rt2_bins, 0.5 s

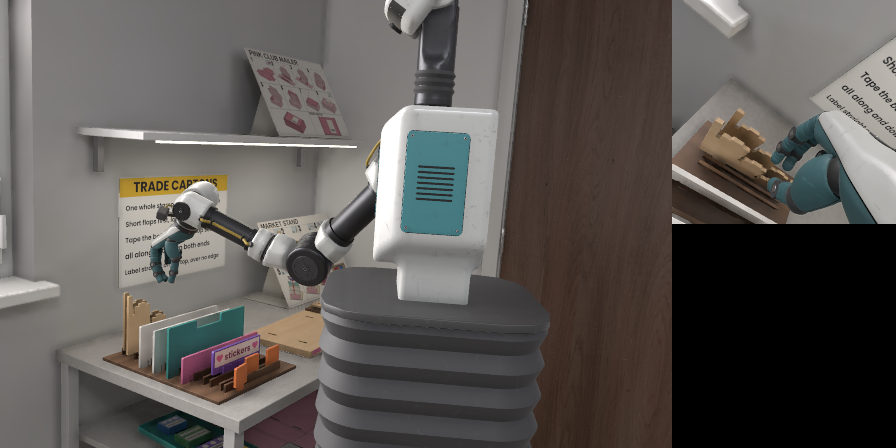R 573 -415 201, -7 3 -100, 89 -46 -7, 14, tips 15 32 124, 24 61 126, 6 62 126, -10 40 66, -22 39 59. Base. Camera 70 1021 575, 7 -99 -15, -100 -8 6

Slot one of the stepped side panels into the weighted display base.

0 126 125 128 129 127 128 218 128 128 128 128 128 128 128 128 128 128 128 128 128 128 128 107 77 160
